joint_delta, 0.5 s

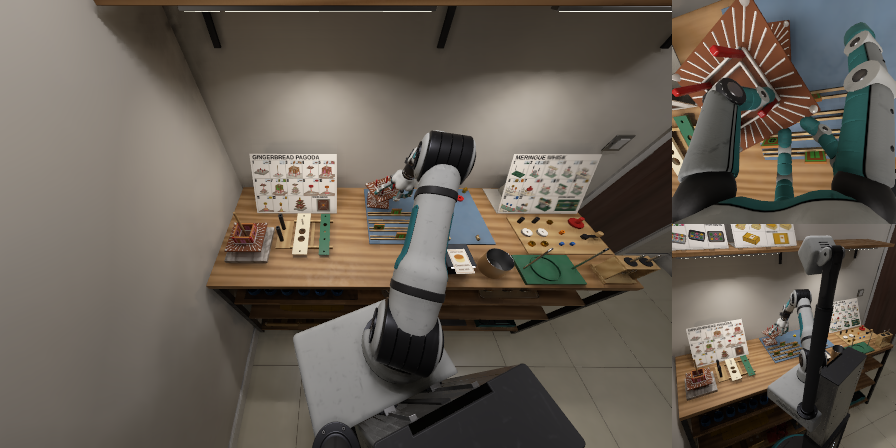R joints 37 50 79 18 38 126, 645 -379 1018, 31 1 -95, -95 -6 -31, 43, tips 0 -30 146, 90 -29 145, 16 24 145, -16 24 145, -89 -29 145. Torso joints 821. Base. Camera 14 158 1761, 58 -22 -79, -35 -94 0

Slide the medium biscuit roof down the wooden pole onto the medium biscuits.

R397367663522486448485t500523488i499500500m495481492r506482492l500500500 B500500500
